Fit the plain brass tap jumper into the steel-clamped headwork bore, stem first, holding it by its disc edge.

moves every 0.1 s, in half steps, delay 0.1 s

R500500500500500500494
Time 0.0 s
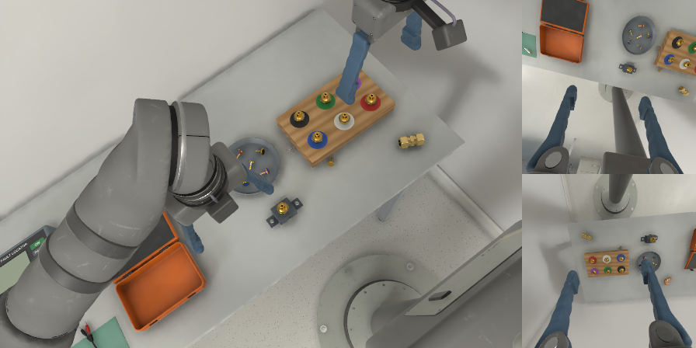C568 R529628335500600500422500438124e604582367 L469638283500600500578500563124e416604226

R497512498500502500500
R493532496500504500477
R485570493500508500500
R476608489500514500483
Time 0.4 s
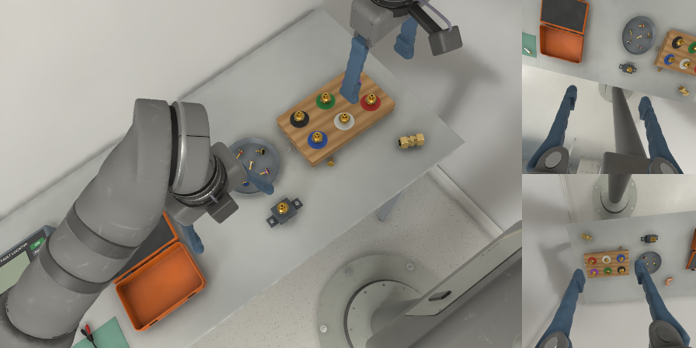C568 R528630335500600500421500439101e603583367 L469638283500600500578500563124e416604226

R471638486500518500500
R466654483500520500482e462602514
R466660483500520500500e462608511
R464662482502522501482e462610504
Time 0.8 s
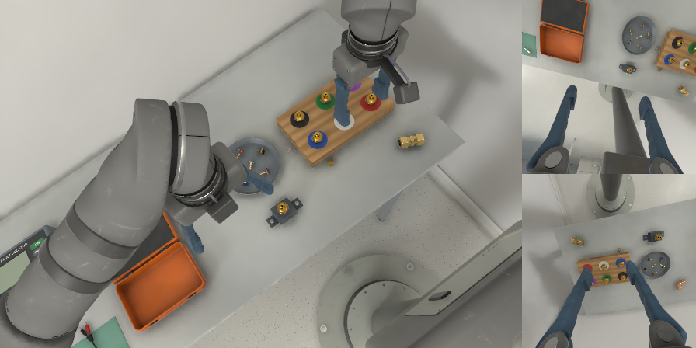C568 R523653332501600500415501447067e598595369 L469638283500600500578500563124e416604226

R466662483501522503500e465608499
R466660483501522503490e467608493
R468654484501518503500e472602489
R470640488501514503500e474592485
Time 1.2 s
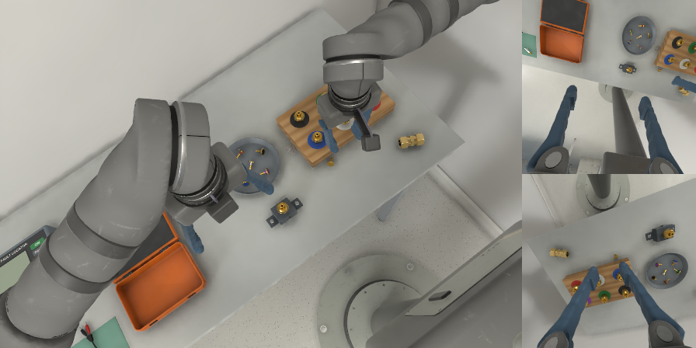C568 R518680329501600500409501458042e591614370 L469638283500600500578500563124e416604226

R478614490502510501500e481574485
R484580495
R491546499
hold
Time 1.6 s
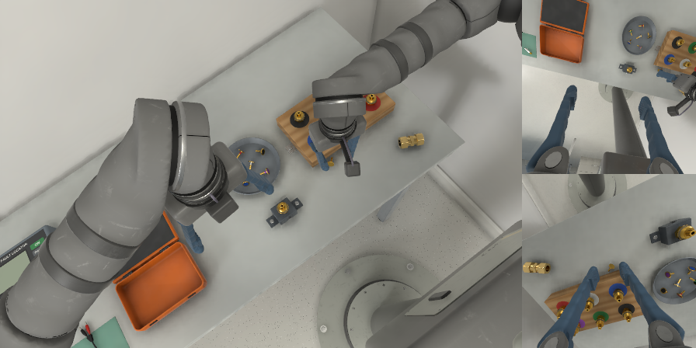C568 R514699328501600500407501464042e587627367 L469638283500600500578500563124e416604226

hold
hold
R500500500
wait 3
R500508500499500502492
R499516502499500502484
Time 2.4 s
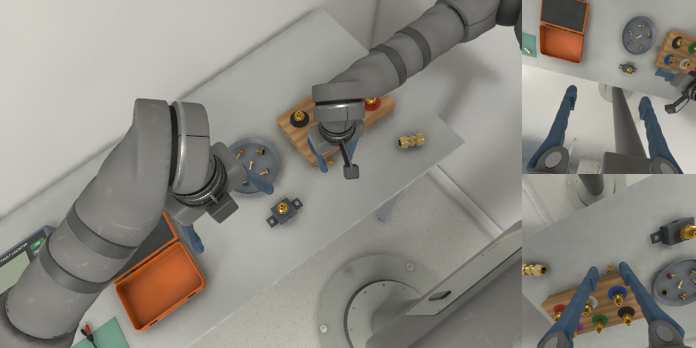C568 R514700328500600500407500464042e587629367 L469638283500600500578500563124e416604226

R499528502
R498536503
R498542503
R498544506
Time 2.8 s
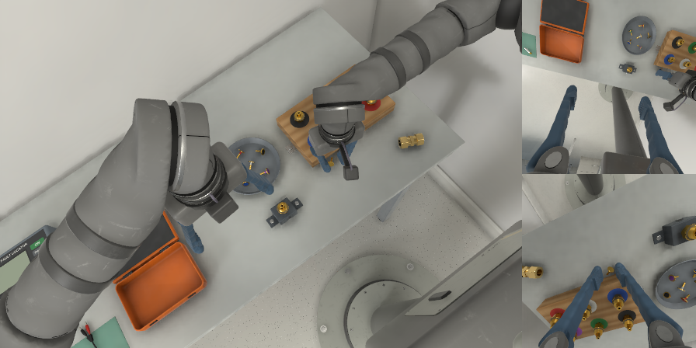C568 R513704328500600500407500464026e587631366 L469638283500600500578500563124e416604226

R497536508
R500528507
R507516504
R515508503
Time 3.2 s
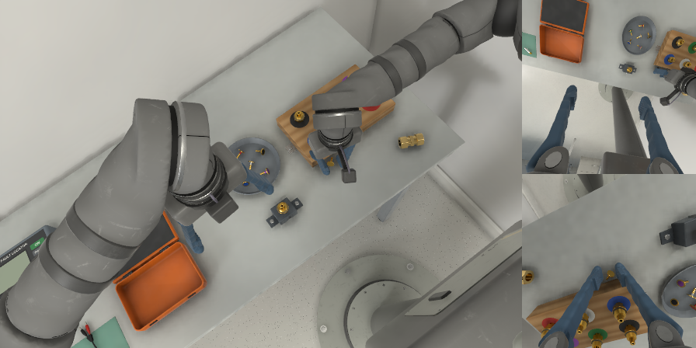C568 R513711329500600500407500464026e588634366 L469638283500600500578500563124e416604226

R521504501
R522502500
R519500500
R514500500
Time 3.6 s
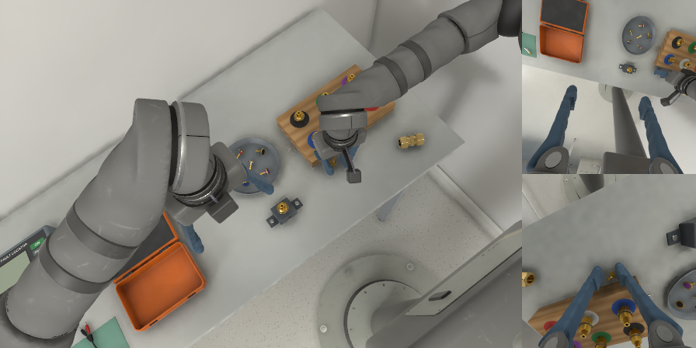C568 R516712329499600500407499464026e590635366 L469638283500600500578500563124e416604226

hold
R504500500
hold
hold
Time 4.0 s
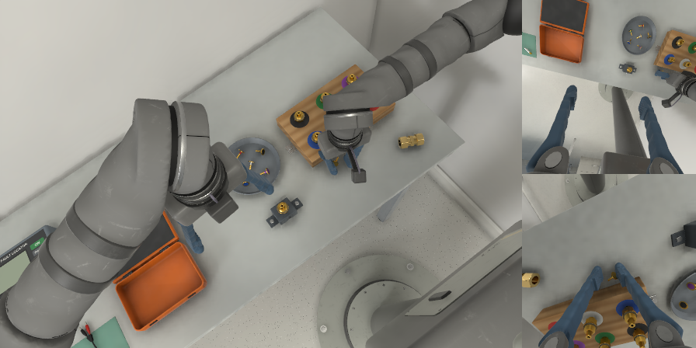C568 R518712329499600500407499464026e592635366 L469638283500600500578500563124e416604226

R500500500
hold
hold
hold
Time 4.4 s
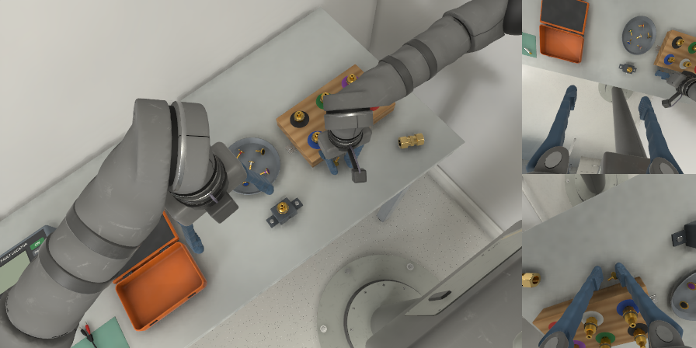C568 R518712329500600500407500464026e592635366 L469638283500600500578500563124e416604226

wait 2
R497500498500514500500
R492500495498530499500
R489500495498552499500e492526490
R487500499500564500500e493530488
R490502501500564500500e498530489
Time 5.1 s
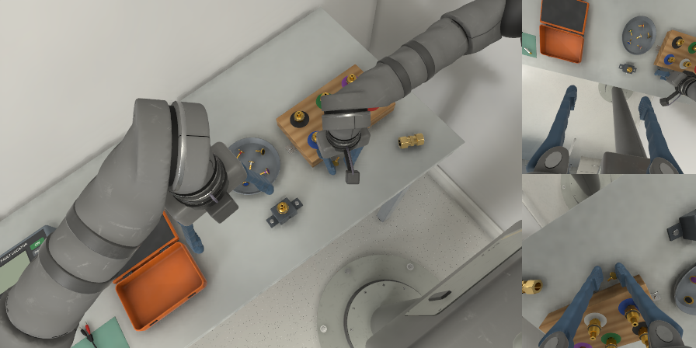C568 R517712329500600499403500477026e591636366 L469638283500600500578500563124e416604226

R495500504500556500500e503522492
R501502503500536500500
R506500502
R513500499
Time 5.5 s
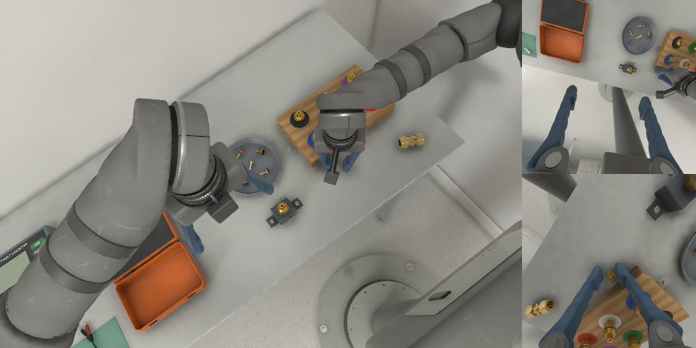C568 R516712329500600499401500510026e591640364 L469638283500600500578500563124e416604226

R516500498
R517500496
R514500497500500500500
hold
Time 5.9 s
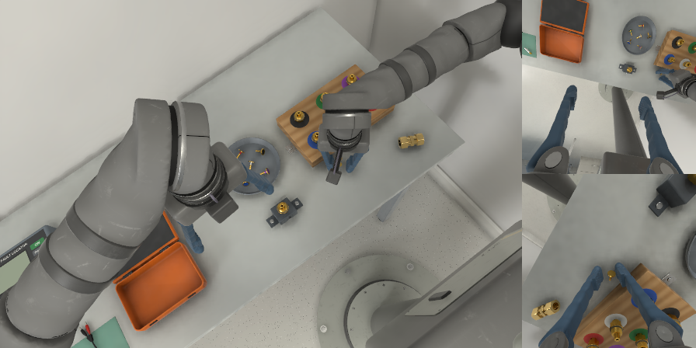C568 R518712329500600500401500513026e593641364 L469638283500600500578500563124e416604226

hold
hold
hold
hold
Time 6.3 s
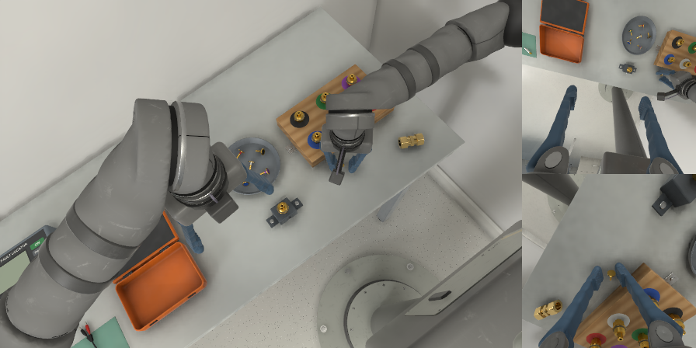C568 R519712329500600500401500513026e594641365 L469638283500600500578500563124e416604226

hold
hold
hold
hold
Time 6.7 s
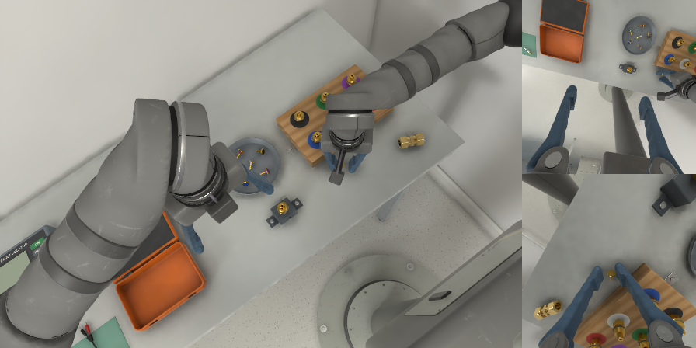C568 R519712329500600500401500513026e594641365 L469638283500600500578500563124e416604226

hold
R497500498497510501500
R495502497497522501500
R492502495494536501500
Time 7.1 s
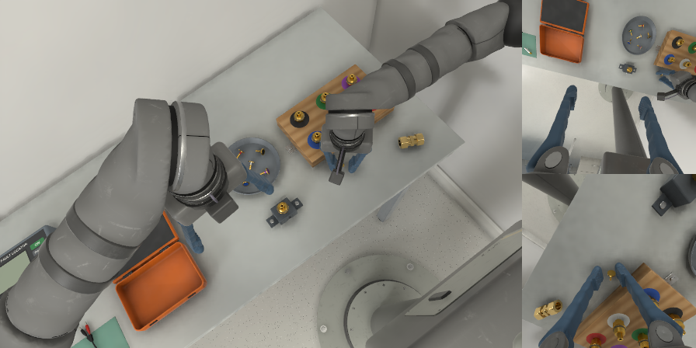C568 R519712329500600499401500514026e594641365 L469638283500600500578500563124e416604226

R490502493494542501500
R492504495494534501500
R495506497496522502500
hold
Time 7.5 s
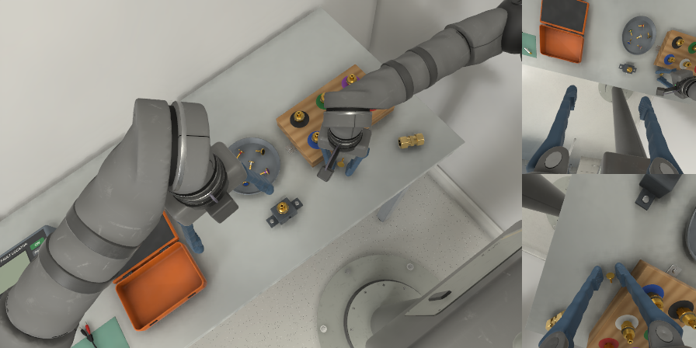C568 R517712328499600496406500534026e595644363 L469638283500600500578500563124e416604226

hold
R500502500500500500500
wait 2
R500502500500500500490
R500502500500500500490
R500502500500500500490
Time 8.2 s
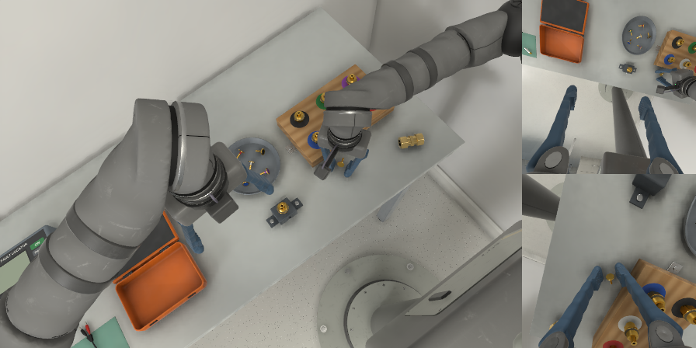C568 R517713328498600496408500538025e595645363 L469638283500600500578500563124e416604226

hold
R500500500500500500497
hold
R500500500500500500497
hold
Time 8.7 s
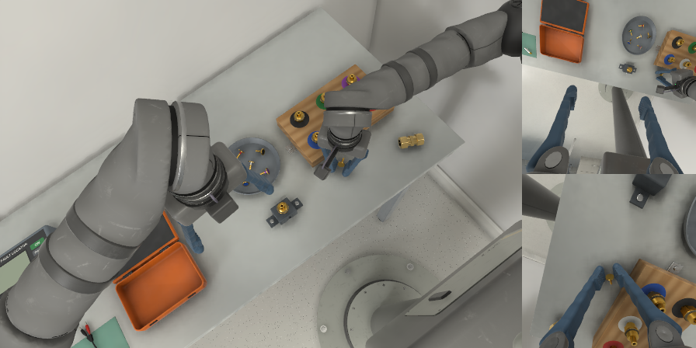C568 R517713328498600496408500538016e595645363 L469638283500600500578500563124e416604226

hold
hold
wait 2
R500490500500500500492
R497480498499502502492
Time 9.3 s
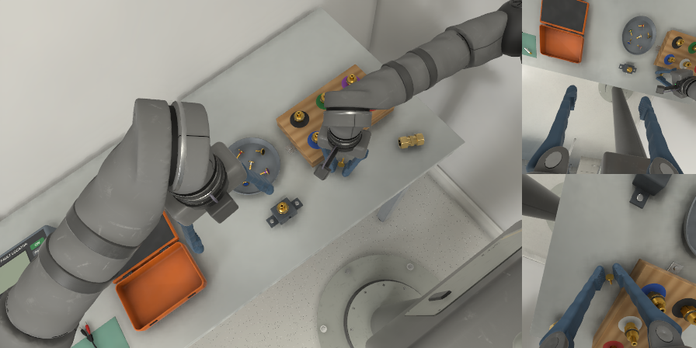C568 R517713328498600496408500538016e595645363 L469638283500600500578500563124e416604226

R488462492493506510492
R478448483486514522500e533514497
R462436471474522536500e555538488
R448430462467530548500e570560476
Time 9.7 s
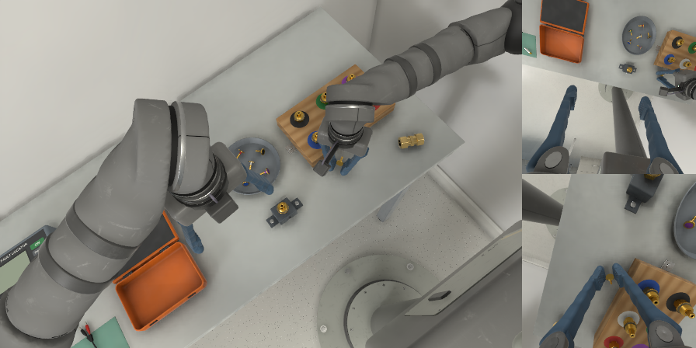C568 R515708327493600493409497541015e597644363 L469638283500600500578500563124e416604226

R440428456459534552500
R438430455455536554500
R437436454451534554500
R435446453449532553500
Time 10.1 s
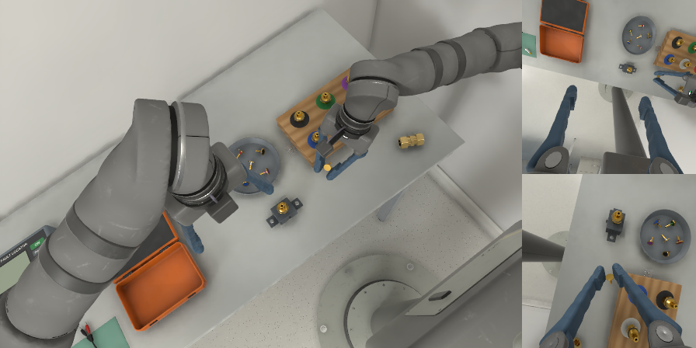C568 R506696320464590477421484559015e608655359 L469638283500600500578500563124e416604226

R431458448446530553500
R426472445443528551500
R424480441440526552500e527618377
R424486444440524549500e516614365
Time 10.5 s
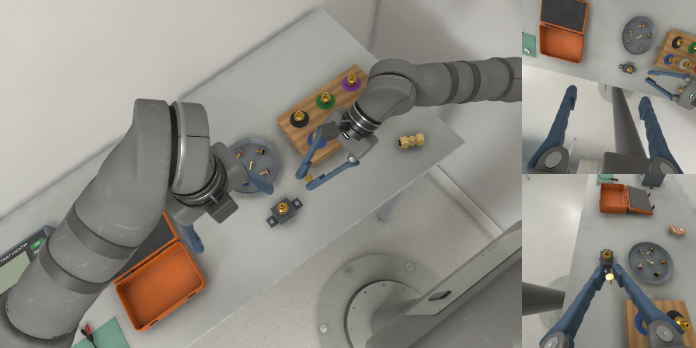C568 R495688311435566461438484577015e616671347 L469638283500600500578500563124e416604226

R434494450446520543500
R446500462454516534500
R465506477470510524500
R482508488
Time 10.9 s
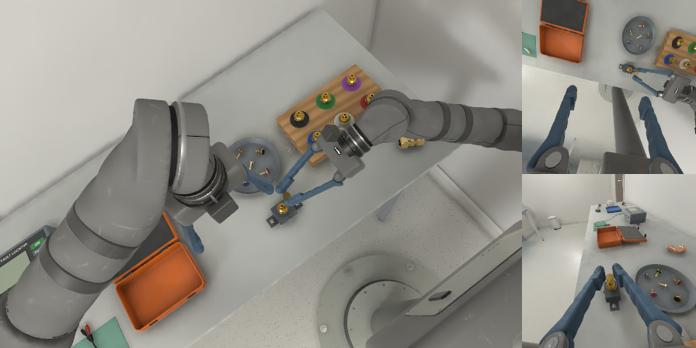C568 R484686303418533454450496586015e617687327 L469638283500600500578500563124e416604226

R493508496495502504500
hold
hold
R500500500500500500500
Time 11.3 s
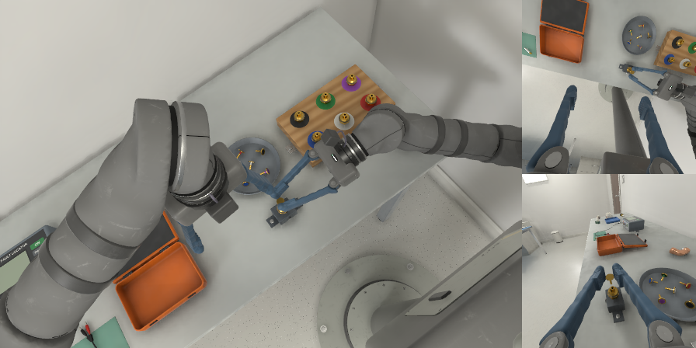C568 R481687301415526454452500588015e617690321 L469638283500600500578500563124e416604226

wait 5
R500502500
R500506500
R500510500498500499500
R498512499
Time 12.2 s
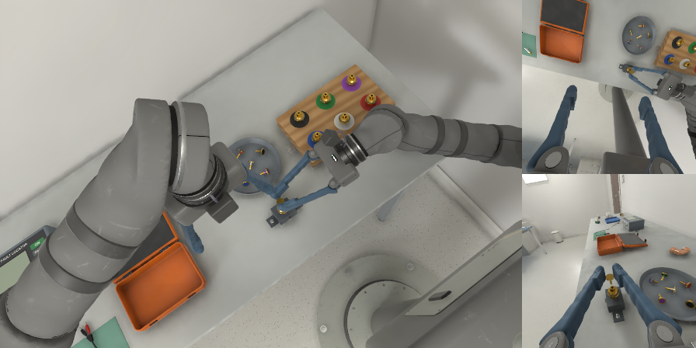C568 R481688301415526454452500588015e617690321 L469638283500600500578500563124e416604226

R498514499
R500514500
R500512500
R500508500
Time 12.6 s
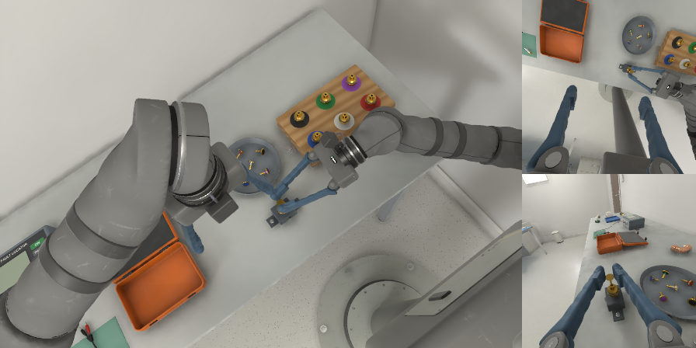C568 R481690301415526453452500588015e617690321 L469638283500600500578500563124e416604226

R500506500
R500506500
hold
R500506500
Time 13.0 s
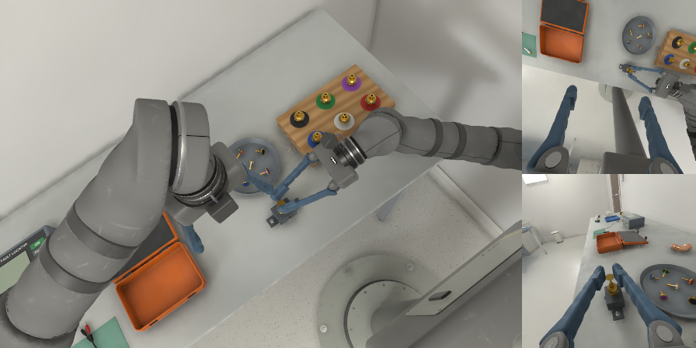C568 R481691301415526454452500588015e617691320 L469638283500600500578500563124e416604226

hold
R500504500
R500506500
R500510500
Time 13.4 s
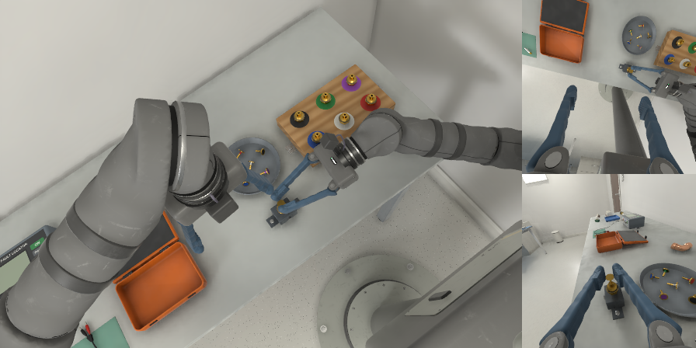C568 R481692301415526454452500588015e617691320 L469638283500600500578500563124e416604226

R500512500
R500512500
R500512500
R498514499
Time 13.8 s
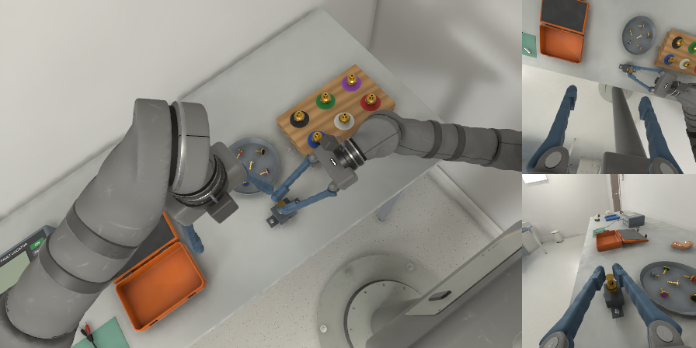C568 R481694301415526453452500588015e618691320 L469638283500600500578500563124e416604226

R498514499
R498514499
R500510500
hold
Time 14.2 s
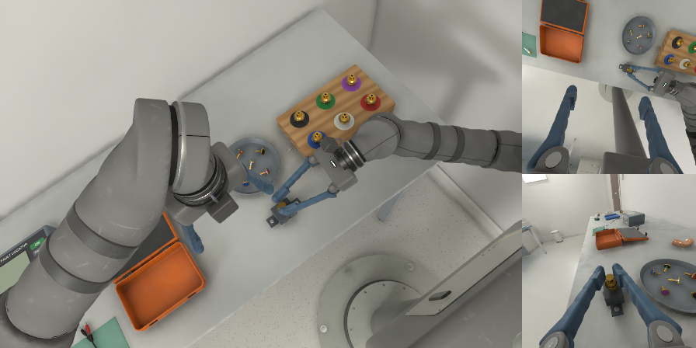C568 R481696301415526454452500588015e618691319 L469638283500600500578500563124e416604226

R500500500
hold
hold
hold
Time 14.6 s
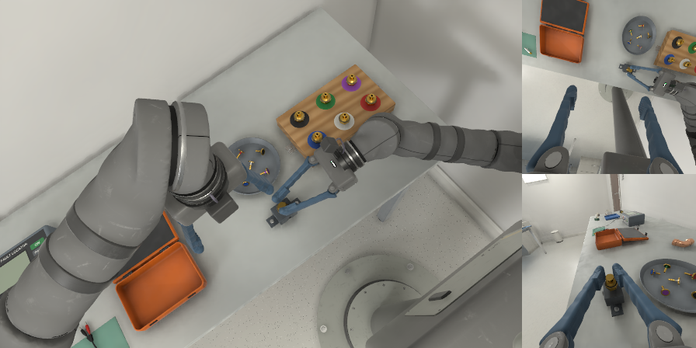C568 R481696301415526454452500588015e618691319 L469638283500600500578500563124e416604226

hold
hold
R500500500500500500525
hold
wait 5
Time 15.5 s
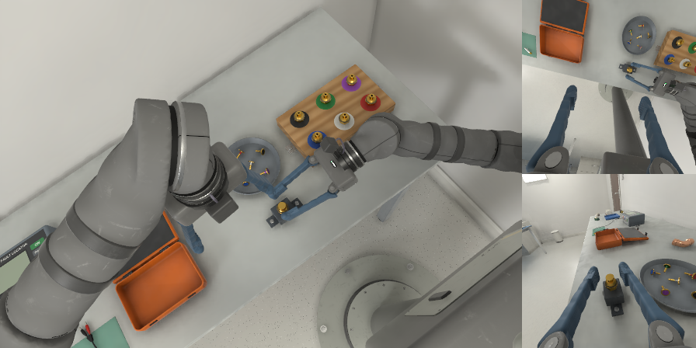C568 R481696301415526454452500588040e618691319 L469638283500600500578500563124e416604226

R506494502
R515488507
R530474517
R546460525
R559446534
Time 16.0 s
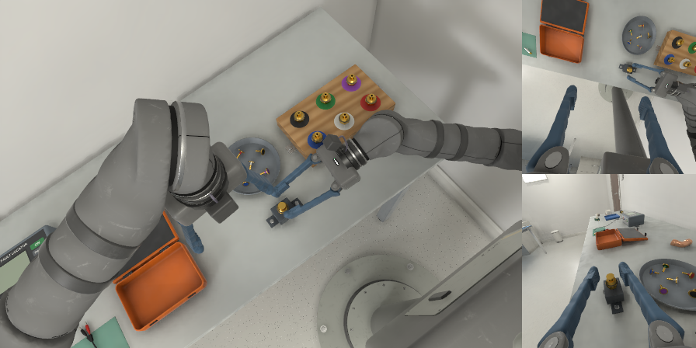C568 R483694302415526454452500588040e620690320 L469638283500600500578500563124e416604226

R564442534
R554450530
R539464521
hold
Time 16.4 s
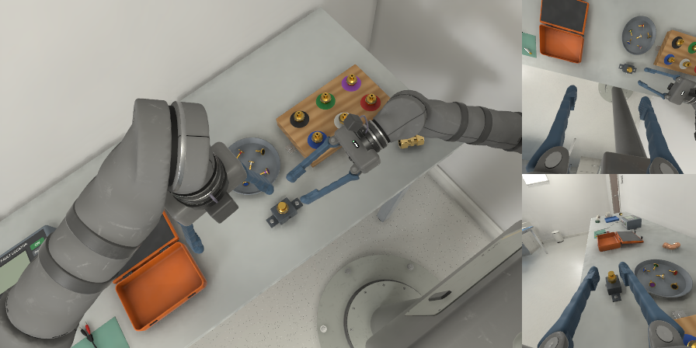C568 R493685308415526454452500588040e629686325 L469638283500600500578500563124e416604226

R508492503
R502498501
hold
hold
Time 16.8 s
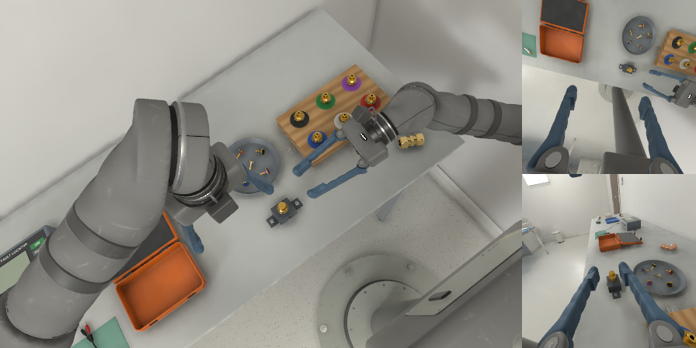C568 R496683309415526454452500588040e631684326 L469638283500600500578500563124e416604226

hold
hold
hold
hold
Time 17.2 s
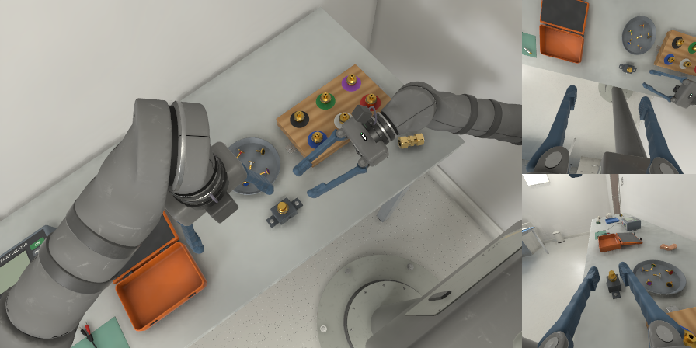C568 R496683309415526454452500588040e631684326 L469638283500600500578500563124e416604226

hold
hold
hold
hold
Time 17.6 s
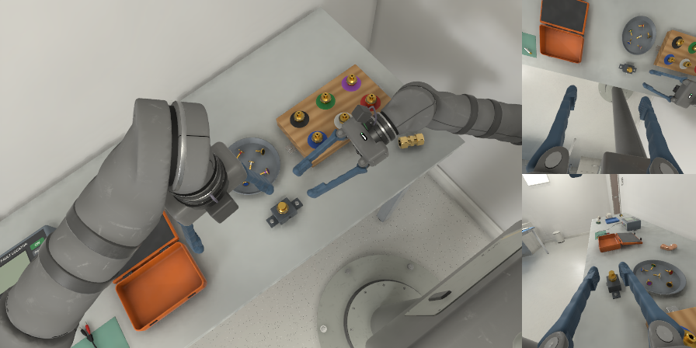C568 R496683309415526454452500588040e631684326 L469638283500600500578500563124e416604226

done
